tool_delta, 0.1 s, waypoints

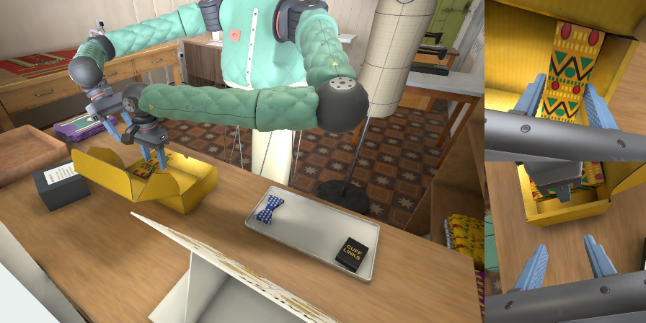R -376 402 706, 42 88 -23, -49 0 -87, 50. L -273 464 636, 0 100 0, -87 0 49, 52. Base. Camera 1390, 0 59 81, 100 0 0

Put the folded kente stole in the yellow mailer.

R500500500499499501500 L501500538499499501490 B500500500
